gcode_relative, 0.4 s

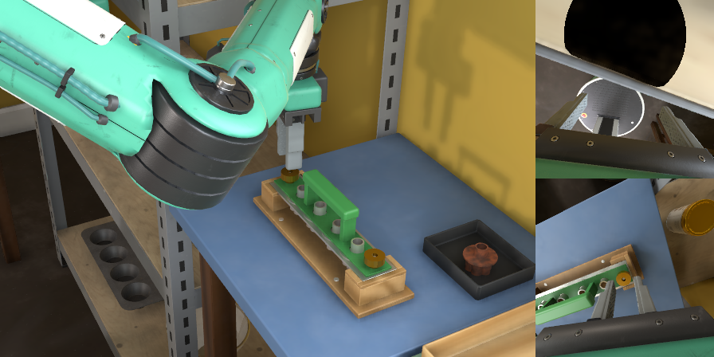R 586 -299 85, 0 0 -100, 39 92 0, 28. L 421 -51 157, 0 0 -100, 0 -100 0, 110. Base. Camera -30 -1025 666, 52 65 -55, 78 -62 0

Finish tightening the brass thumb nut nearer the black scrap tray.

T1 G91 G1 X0.3 Y0.0 Z-5.1 A-0.1 B0.2 C0.2 S28.2
